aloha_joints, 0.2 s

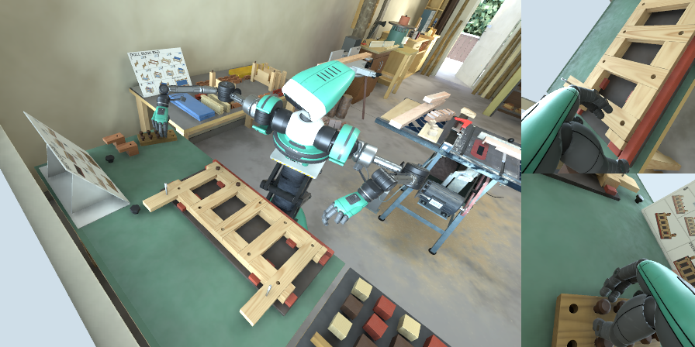R joints 106 110 -92 70 125 -79 -76, 320 -673 47, 0 -1 -100, 85 53 0, 31, tips 15 24 124, 24 70 126, 6 70 126, -10 40 66, -21 39 59. L joints 55 90 -21 120 106 -70 -10, 458 295 168, 2 0 -100, -76 65 -1, 67, tips 15 -6 124, 24 -88 125, 6 -88 125, -10 -40 66, -22 -39 60. Torso joints 161. Base. Camera 1159 236 849, -71 -27 -65, -47 87 16
[0.961, 1.570, -0.373, 2.093, 1.850, -1.223, -0.169, 0.70, 0.015, -0.006, 0.124, 0.024, -0.088, 0.125, 0.006, -0.088, 0.125, -0.010, -0.040, 0.066, -0.022, -0.039, 0.060, 1.844, 1.914, -1.608, 1.215, 2.181, -1.371, -1.323, 0.32, 0.015, 0.024, 0.124, 0.024, 0.070, 0.126, 0.006, 0.070, 0.126, -0.010, 0.040, 0.066, -0.021, 0.039, 0.059, 0.161, 0.000, 0.000, 0.000]

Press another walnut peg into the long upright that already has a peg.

[0.962, 1.571, -0.373, 2.093, 1.850, -1.223, -0.168, 0.70, 0.015, -0.006, 0.124, 0.024, -0.088, 0.125, 0.006, -0.088, 0.125, -0.010, -0.040, 0.066, -0.021, -0.039, 0.060, 1.843, 1.916, -1.616, 1.216, 2.185, -1.365, -1.329, 0.32, 0.015, 0.024, 0.124, 0.024, 0.070, 0.126, 0.006, 0.070, 0.126, -0.010, 0.040, 0.066, -0.021, 0.039, 0.059, 0.161, 0.000, 0.000, 0.000]
